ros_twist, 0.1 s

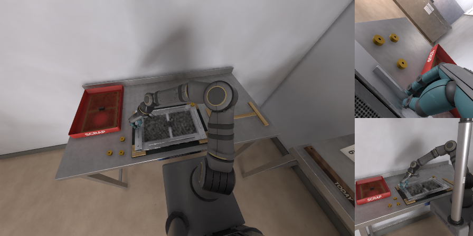R 405 296 47, -1 6 -100, 1 100 6, 0, tips 13 35 104, 20 45 105, 5 45 105. Base. Head -12 54. Camera 11 145 629, 57 -12 -81, -20 -98 0

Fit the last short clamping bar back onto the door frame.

twist: {linear: {x: -0.006, y: 0.000, z: -0.013}, angular: {x: 0.00, y: 0.00, z: 0.00}}
gripper: {position: 0.000}
thumb: {thumb_x: 0.000, thumb_y: 0.000, thumb_z: 0.000}
index: {index_x: 0.000, index_y: 0.000, index_z: 0.000}
middle: {middle_x: 0.000, middle_y: 0.000, middle_z: 0.000}
cmd_vel: {linear: {x: 0.000, y: 0.000}, angular: {z: 0.00}}
head: {pan: 0.00, tilt: 0.00}
